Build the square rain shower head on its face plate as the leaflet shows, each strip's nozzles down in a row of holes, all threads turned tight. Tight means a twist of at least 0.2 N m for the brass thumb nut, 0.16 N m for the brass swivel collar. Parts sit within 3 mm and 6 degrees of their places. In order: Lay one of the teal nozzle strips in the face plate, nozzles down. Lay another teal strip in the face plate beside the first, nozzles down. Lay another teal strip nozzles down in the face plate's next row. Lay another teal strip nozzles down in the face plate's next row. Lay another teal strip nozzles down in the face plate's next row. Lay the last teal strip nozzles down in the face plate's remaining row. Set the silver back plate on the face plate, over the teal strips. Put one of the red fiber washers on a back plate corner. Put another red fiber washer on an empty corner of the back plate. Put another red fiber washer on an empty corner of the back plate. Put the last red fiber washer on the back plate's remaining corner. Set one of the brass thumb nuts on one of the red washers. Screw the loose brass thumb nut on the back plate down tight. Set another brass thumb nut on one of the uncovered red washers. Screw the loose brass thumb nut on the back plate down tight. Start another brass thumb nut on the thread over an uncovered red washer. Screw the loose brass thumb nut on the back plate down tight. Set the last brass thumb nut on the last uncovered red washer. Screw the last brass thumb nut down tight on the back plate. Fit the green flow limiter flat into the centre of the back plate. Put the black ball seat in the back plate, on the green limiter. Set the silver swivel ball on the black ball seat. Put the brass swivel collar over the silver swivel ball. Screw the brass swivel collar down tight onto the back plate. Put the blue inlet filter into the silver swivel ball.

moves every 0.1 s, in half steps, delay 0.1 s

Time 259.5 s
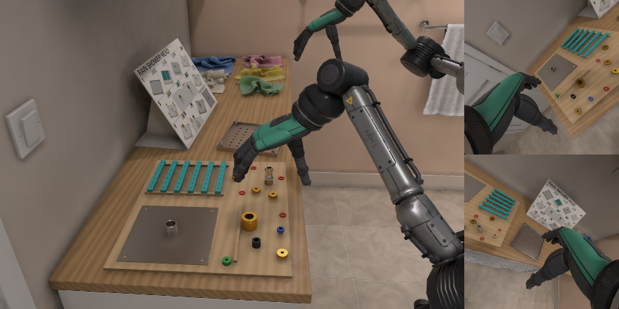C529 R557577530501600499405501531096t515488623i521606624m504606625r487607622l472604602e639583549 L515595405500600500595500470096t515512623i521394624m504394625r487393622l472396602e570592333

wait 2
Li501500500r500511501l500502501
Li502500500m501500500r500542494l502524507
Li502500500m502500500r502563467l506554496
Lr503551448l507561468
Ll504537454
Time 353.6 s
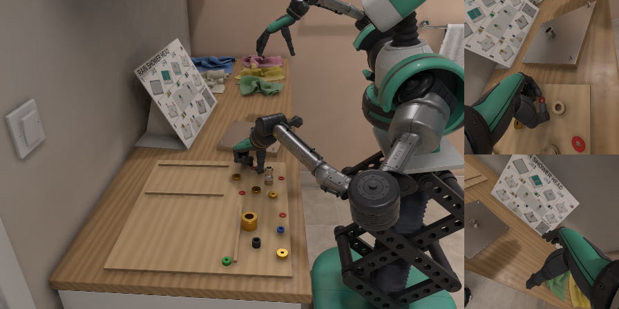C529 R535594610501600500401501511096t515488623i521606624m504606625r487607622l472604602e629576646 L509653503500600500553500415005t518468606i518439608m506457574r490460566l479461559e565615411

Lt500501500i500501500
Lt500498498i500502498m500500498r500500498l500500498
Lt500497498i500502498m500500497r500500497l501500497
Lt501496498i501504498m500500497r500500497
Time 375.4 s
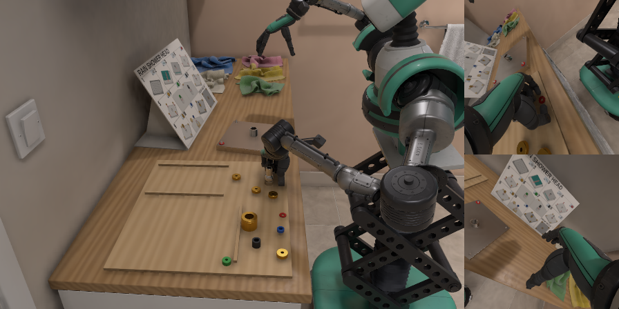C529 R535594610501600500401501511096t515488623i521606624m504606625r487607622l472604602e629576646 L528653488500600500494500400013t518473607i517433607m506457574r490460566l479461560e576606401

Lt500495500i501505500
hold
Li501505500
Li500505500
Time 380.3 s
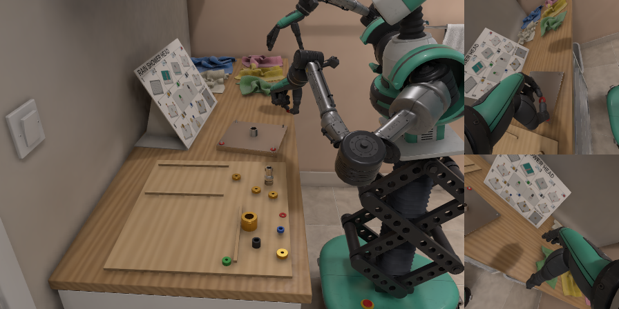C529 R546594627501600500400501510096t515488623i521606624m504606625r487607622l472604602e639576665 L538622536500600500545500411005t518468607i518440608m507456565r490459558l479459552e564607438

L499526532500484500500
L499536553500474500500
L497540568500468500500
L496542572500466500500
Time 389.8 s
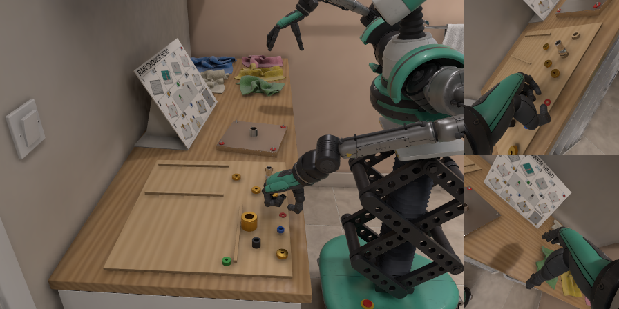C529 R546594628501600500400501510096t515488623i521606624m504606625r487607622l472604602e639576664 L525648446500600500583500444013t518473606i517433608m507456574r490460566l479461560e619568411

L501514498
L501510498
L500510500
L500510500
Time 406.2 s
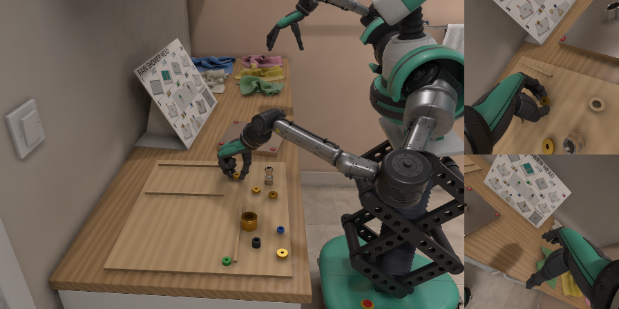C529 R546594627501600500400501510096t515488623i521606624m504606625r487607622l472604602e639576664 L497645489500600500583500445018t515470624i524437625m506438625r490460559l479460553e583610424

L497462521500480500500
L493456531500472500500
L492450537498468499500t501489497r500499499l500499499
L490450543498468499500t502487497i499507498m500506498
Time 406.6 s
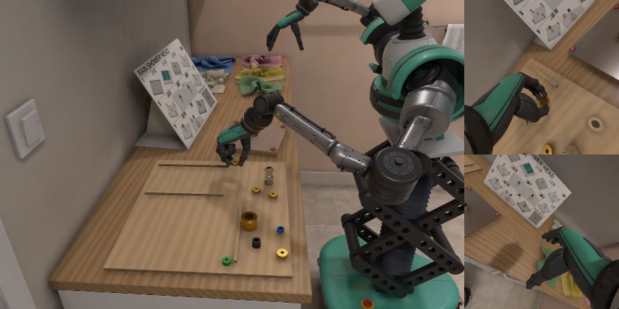C529 R546594627501600500400501510096t515488623i521606624m504606625r487607622l472604602e639576664 L496636495500600500592500462018t515470624i523437625m506438625r490459557l478459552e577611428

L489454549500468500500r500499499l500499499
L490462555500466500500r499498499
L488470558500466500500t501487496e446496559
L486484562500466500500
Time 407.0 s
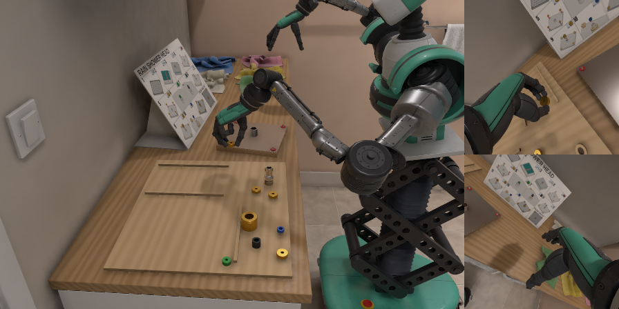C529 R546594627501600500400501510096t515488623i521606624m504606625r487607622l472604602e639576665 L493627507500600500599500486017t515470624i524437625m506438625r490457556l478458551e565611440

L487496564500466500500
L487510564500466500500
L488520563499468502500
L488528558497468501500
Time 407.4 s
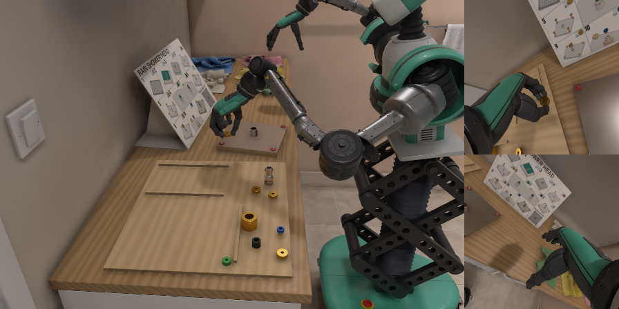C529 R546594628501600500400501510096t515488623i521606624m504606625r487607622l472604602e639576665 L490629521500600500599500512017t515470624i524437625m506438625r490457556l478458551e556612455

L489534557498466499500
L490536552500468500500
L491536546501470503500
L493530535499476502500
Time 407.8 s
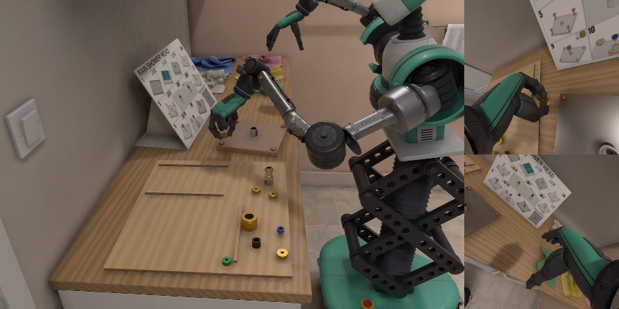C529 R546594628501600500400501510096t515488623i521606624m504606625r487607622l472604602e639576665 L488637532500600500593500536017t515470624i524437625m506438625r490457556l478458551e553614470

L496520523500484500500
L497508512500492500500
hold
hold
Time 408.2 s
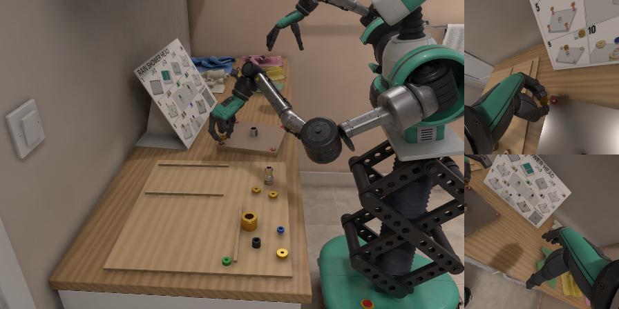C529 R546594628501600500400501510096t515488623i521606624m504606625r487607622l472604602e639576665 L487640535500600499590500543017t515470624i524437625m506438625r490457556l478458551e552614476

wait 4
L501500503
L499502506
L497502510
L497500510
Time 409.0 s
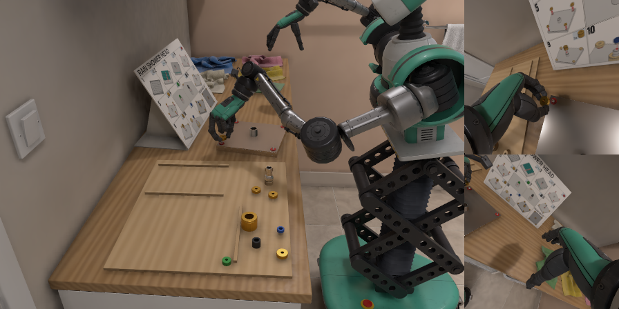C529 R546594627501600500400501510096t515488623i521606624m504606625r487607622l472604602e639576664 L487640536500600499590500543017t515470624i524437625m506438625r490457556l478458551e552614477

L497502510
L495504509
L496504507
L500508504
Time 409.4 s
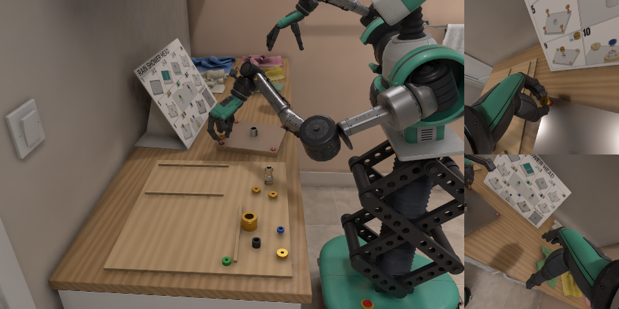C529 R546594628501600500400501510096t515488623i521606624m504606625r487607622l472604602e639576664 L485641538500600499590500543017t515470624i524437625m506438625r490457556l478458551e552614479

L502510501
L501510498e501500494
L500510500e500498493
L500508500502500501500e502502497
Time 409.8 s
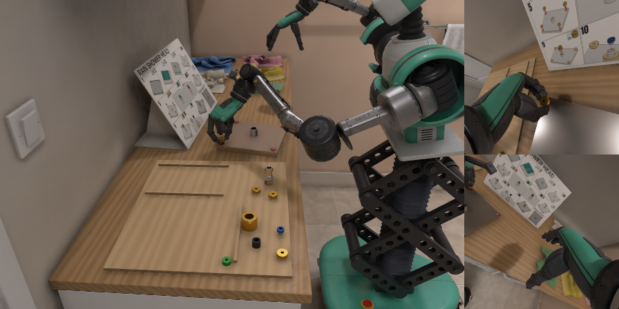C529 R546594628501600500400501510096t515488623i521606624m504606625r487607622l472604602e639576664 L486643538500600499590500543017t515470624i524437625m506438625r490457556l478458551e552614478

L500508500
L500498500
L500498500
hold
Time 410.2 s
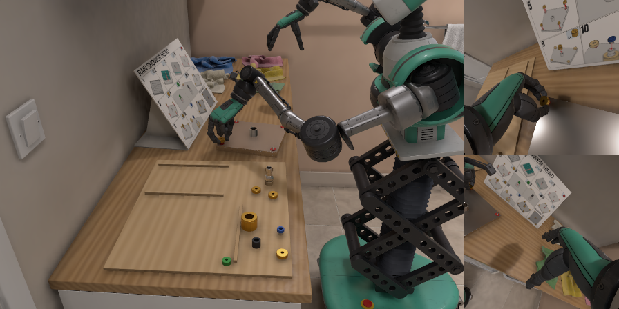C529 R546594627501600500400501510096t515488623i521606624m504606625r487607622l472604602e639576664 L485643538500600500590500543017t514470624i524437625m506438625r490457556l478458551e552615478

hold
hold
hold
L500500500500546500500
L500500500500592500500t502489497i499506498m500505498
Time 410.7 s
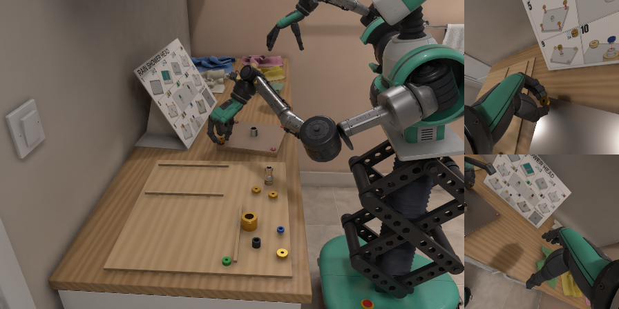C529 R546594628501600500400501510096t515488623i521606624m504606625r487607622l472604602e639576664 L485643538500600500592500539017t514470624i524437625m506438625r490457556l478458551e553615474

L503500499500608500500t502490498e514498415
L503500499500610500500
L502500501500612500500t501491498
L502500501503610499500
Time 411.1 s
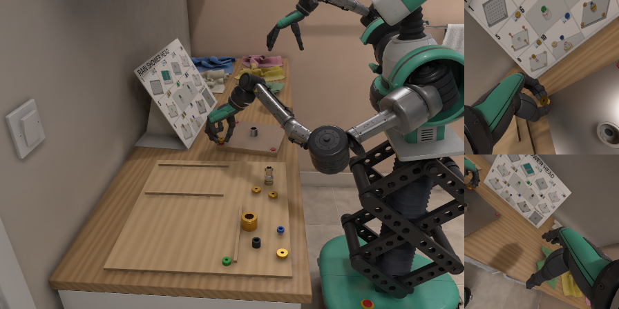C529 R546594627501600500400501510096t515488623i521606624m504606625r487607622l472604602e639576664 L485643538500600499595500470018t515470624i524436625m506438625r490457556l478458551e555614462

L502500501503608499500i499506499m500504499
L502500501502606501500t501493498i499505499m500503499
L502500501502608501500t500497499i500502499m500501499
L502500501501600498500t500501500i500500499m500500499
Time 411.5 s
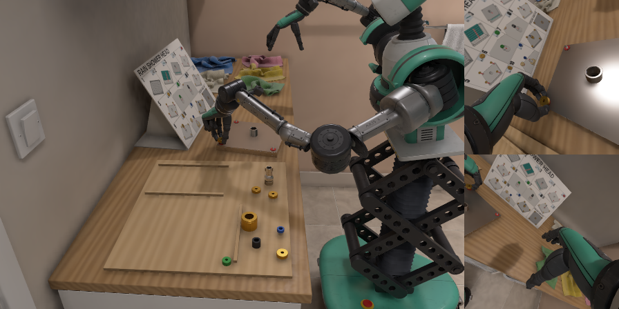C529 R546594627501600500400501510096t515488623i521606624m504606625r487607622l472604602e639576665 L485643538500600499534499406018t515470624i523436625m506437625r490457556l478458551e552611464

L502500501501526498500t500501500i500499500m500499500
L502502501500442500500t500502500i500498500m500498500
L502502497500402500500t501501500i500497501m500497501
L501500498502394501500i500499500m500498500
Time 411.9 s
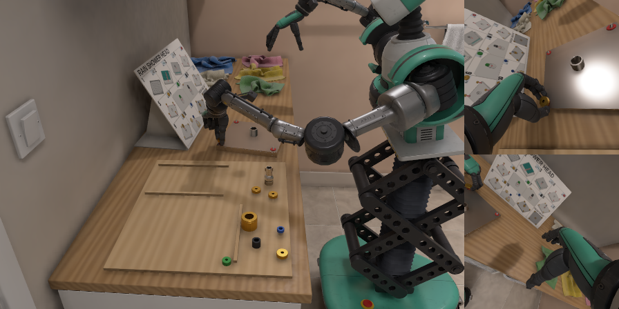C529 R546594628501600500400501510096t515488623i521606624m504606625r487607622l472604602e639576665 L485644538501600499535499406022t515472624i523435625m506435625r490457556l478458551e554612461

L500500500501392503500
L501500503499392502500e501504503
L499498502500392500500m500499500r500501501l500500501
L500498500500390500500t500498500m501501500r500503509l501503507
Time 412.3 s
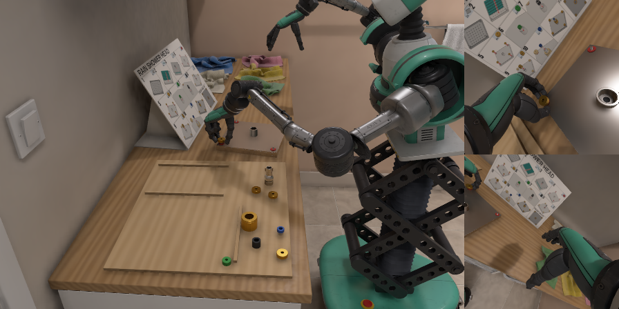C529 R546594628501600500400501510096t515488623i521606624m504606625r487607622l472604602e639576665 L485644538501600500592499460024t515473624i523434625m506434625r490457556l478458551e555614461

L500498500499388502500t500497499r500503510l501503509
L500498500497396501500t501486497i499505499m500506498r500501506l501502506
L500498500497464501500t502474491i499511497m499512495r500499499l500499500e492492533
L500498500497550501500t504468486i498515495m499514493r500500497l501499497
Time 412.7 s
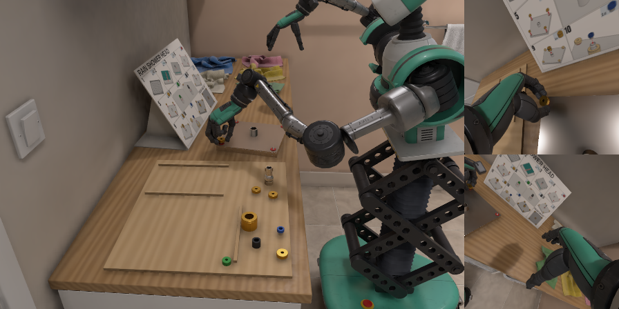C529 R546594628501600500400501510096t515488623i521606624m504606625r487607622l472604602e639576664 L486644538500600501595500533018t514469624i523435625m506436625r490460565l479461559e552614473

L498498499497598501500t504471488m500512495r500500497
L498498499500610500500t504473489i498513496r500500497l501499498
L498498499500612500500t502476491i499512496m500511496l500500498
L499498502502612501500t502479492i499510497m500509496r500499497l500500498
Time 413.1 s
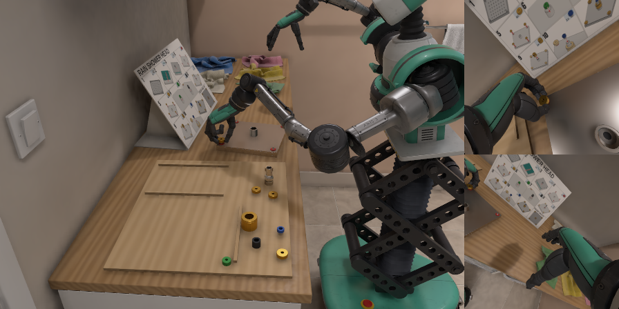C529 R546594627501600500400501510096t515488623i521606624m504606625r487607622l472604602e639576664 L485644538501600499594499465016t516467623i523436625m506437624r490459561l479460555e555613460

L499498502502610501500t501483494i499509497m500507497l500500498
L499498502502608501500t501486495i499507498m500506498
L499498502502606501500t500493498i499503499m500503499
L501498503502606501500t500499500i500499500m499500500r500501501l500500501
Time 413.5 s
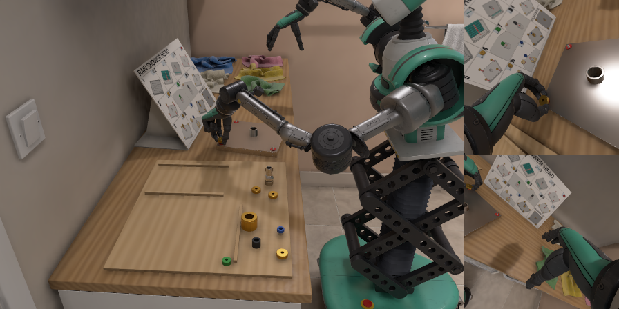C529 R546594627501600500400501510096t515488623i521606624m504606625r487607622l472604602e639576664 L485644538500600499538499408017t515468623i524436625m506437624r490459558l478460553e553610463

L501498503502544501500t500501500m500499500
L502498501500456500500t500501500i500498500m500498500
L502500497500406500500t500500499i500497500m500497500e522514436
L503498499502396501500i500499500m500498500e523524453
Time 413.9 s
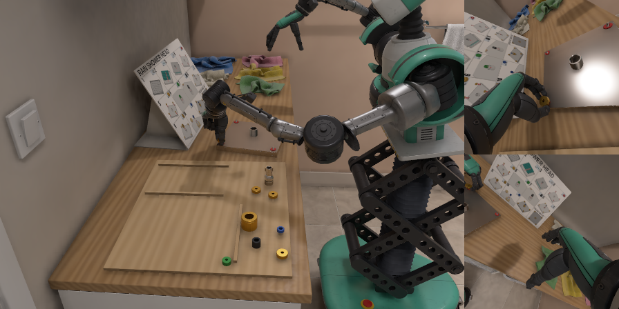C529 R546594628501600500400501510096t515488623i521606624m504606625r487607622l472604602e639576664 L485644538500600499531499405022t515471624i524434625m506435625r490460560l478460554e553610461

L502498501502394501500i500501500
L502500501500390500500t500502500i500501500r500500502l500500502
L500498500499390502500
L500500500499390502500t500502501i500498501m500499501r500500504l501501504
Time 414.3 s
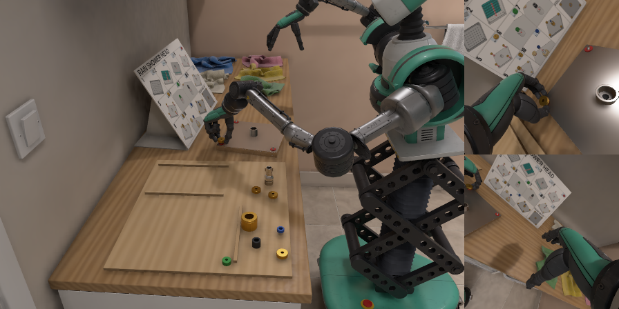C529 R546594628501600500400501510096t515488623i521606624m504606625r487607622l472604602e639576665 L485644538501600500590499457023t515472623i524434625m506434624r490460561l478460555e555615461

L500498500499388502500t500498501i500503501m500503501r500500505l501501504
L500498500497390501500t500497501
L500498500497446501500t500499500i500501500m500501500
L500498500497534501500t501491498i499504498m500504498r500500499l500500499
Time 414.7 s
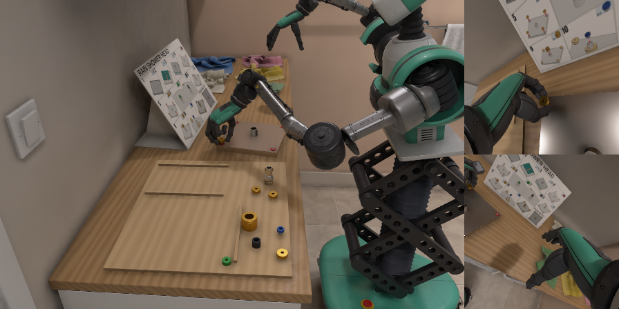C529 R546594628501600500400501510096t515488623i521606624m504606625r487607622l472604602e639576664 L485644538500600501595499532021t515472625i524435626m506436626r490460566l479461559e553616474

L501500498499592502500t502488497i499506498m500506498r500500497l501500497
L502498497500610500500t501486496i499507498m500507497e516492423
L501498498500612500500t500484495i499508498m500507497r500500497l501499497
L500498500502610501500t499486496r500500497
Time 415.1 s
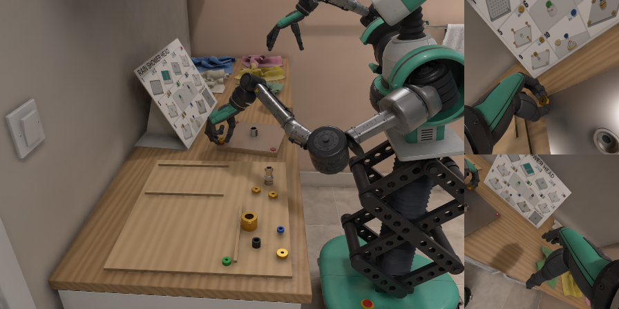C529 R546594627501600500400501510096t515488623i521606624m504606625r487607622l472604602e639576664 L485644538501600499595499468017t517468624i524436625m506437625r490460563l479461557e555614461

L498498499502608501500t499487496i499508498l500500498
L498498499502608501500t499488496i499507498r500500497l500500498
L497498501502608501500t500494498i499503499m500503499r500500499l500500499
L499498502502608501500t500499500i499500500m500500501r500500501l500500501
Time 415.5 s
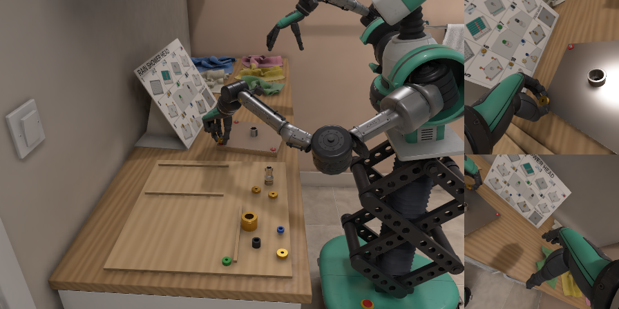C529 R546594627501600500400501510096t515488623i521606624m504606625r487607622l472604602e639576664 L485644538500600499542499409017t516469624i524437625m506437625r490460560l479460554e553611463

L499498502502560501500t500501500i500499500m500499500
L500498500502474501500i500498500m500498500
L501498498500414500500t499501500i500497500m500497500
L504500498501396498500i500498500
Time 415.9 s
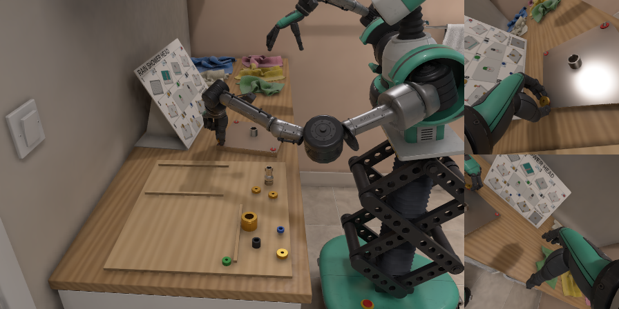C529 R545594628501600500400501510096t515488623i521606624m504606625r487607622l472604602e639576664 L485644538500600499528499404021t516472624i524435625m506435625r490460561l479460555e554612462

L503500499503394499500m500499500
L501500503502392501500r500500501l501500501
L501500503500390500500e494504522
L501498503498390499500m500499500r500500502l500500501
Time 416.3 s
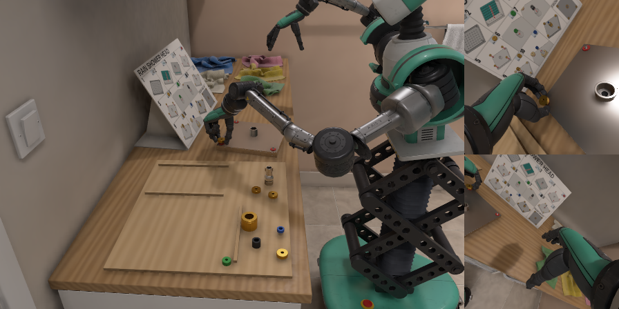C529 R546594627501600500400501510096t515488623i521606624m504606625r487607622l472604602e639576664 L485644538500600500583500444023t516472624i524433625m506434625r490460561l479460555e556614459

L498498499498390499500t499497500i500504500m500503500r500500504l500501504
L500500500498390499500t500492498i500503499m500503499r500500503l500500503
L500500500497430501500t500498500i500501500m500501500r500500503
L500498500497516501500t501495499i500502500m500501500r500500501e499494486
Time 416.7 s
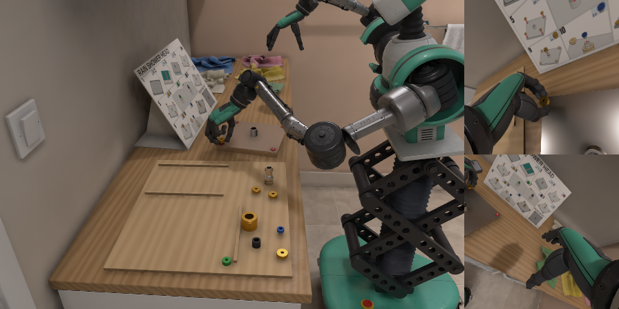C529 R546594628501600500400501510096t515488623i521606624m504606625r487607622l472604602e639576664 L485644538500600501596500529019t514470624i524435625m506436625r490460565l479461559e552615474

L501498498497584501500t503487496i499507498m500506498r500499498l500500498
L500500496498608499500t503479493i499510497m500510496r500500497
L499500497500612500500t501480493r500500497l501500497
L500498500500612500500t499482494m500508497r500500497
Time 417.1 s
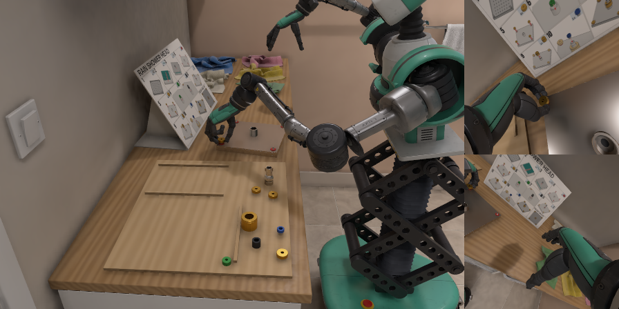C529 R546594627501600500400501510096t515488623i521606624m504606625r487607622l472604602e639576664 L485644538500600499596499472016t517468624i524437625m506437625r490460564l479461557e555614461

L500498500500610500500t499484495i498508498r500500497l501499498
L498498499502608501500m500507497r500500497l500500498
L497498501503606499500t500491498i499504499m500504499r500500499l500500499
L497498501503608499500t500498500i500501500m500501500r500500501l500500501
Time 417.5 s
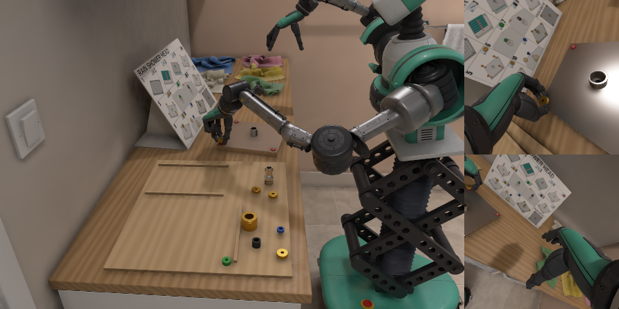C529 R546594627501600500400501510096t515488623i521606624m504606625r487607622l472604602e639576664 L485644538500600499546499411017t515469624i524437625m506437625r491460560l479460555e553611462

L499498502503594499500t500500499i501499500m500499500
L501498503503552499500t500501500i500498500m500498500l500500501
L502498501502518501500t500501500i500498500m500497500
Lt499500500m500498500
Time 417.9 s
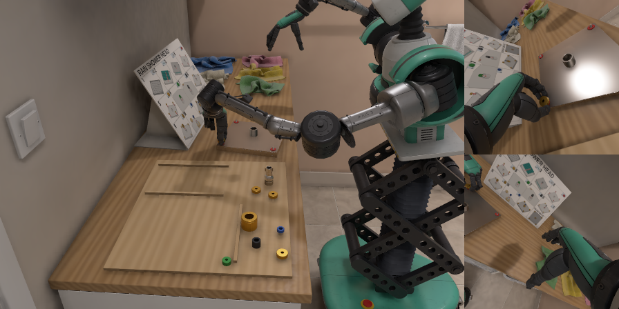C529 R545594628501600500400501510096t515488623i521606624m504606625r487607622l472604602e639576665 L485644538500600500495500400021t516472624i524435625m506435625r491460562l479460556e550608471

hold
L499500502498482499500
L499500502498440499500
L501500498500406500500e524520428
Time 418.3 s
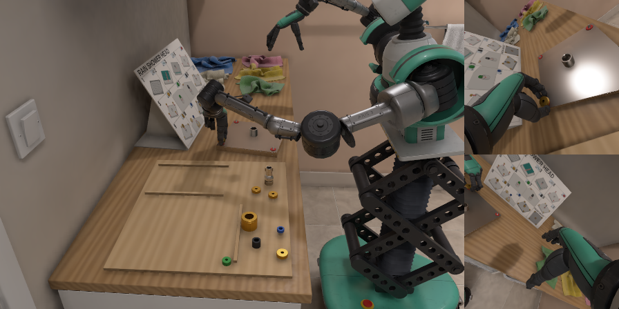C529 R546594628501600500400501510096t515488623i521606624m504606625r487607622l472604602e639576664 L485644539500600499506499400023t516472624i524434625m506434625r491460562l479460556e551609466

L503498499503396499500t500499499e525522443
L503498502503394499500e520528475
L501498503500392500500r500500501l501500501
L499500502500392500500
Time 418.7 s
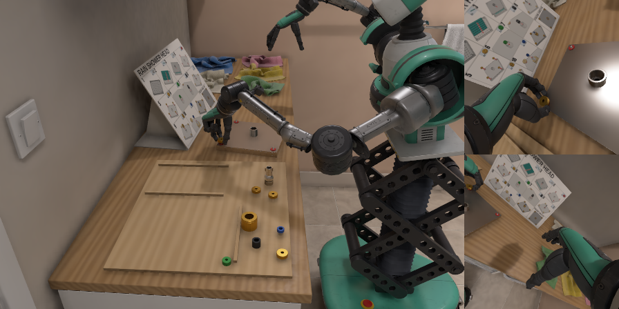C529 R546594627501600500400501510096t515488623i521606624m504606625r487607622l472604602e639576664 L485644538500600500574500433023t515472624i524434625m506434625r491460562l479460556e556614459

L499500502500390500500
L499500502500388500500t500503501i499503500m500503500r499500504l500501503
L499498502498388499500t500496499i499503499m500503499r499500503
L499498502498416499500t501481495i498510497m499509497r500499500l499500500
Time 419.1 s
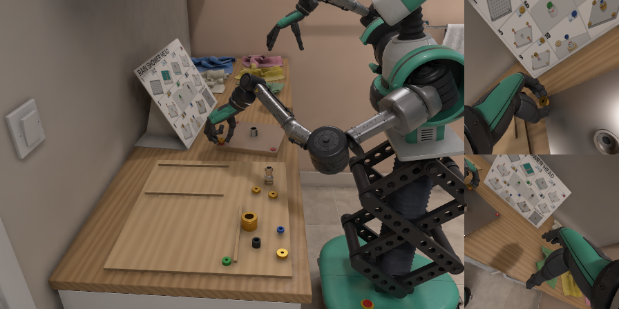C529 R546594627501600500400501510096t515488623i521606624m504606625r487607622l472604602e639576665 L485644539500600501600500499023t515472624i524435625m506434625r490460564l479460557e554616467

L502500501497500501500t503467487i498515494m499514493r500500497l500500497
L501500498496574500500t504467486i498515494m499515493r500500497e508496440
L500500496498606499500t504470488i498513496r500500497l501499498
L500500496500612500500t502473489i498512496m500514494r500500497l501499498
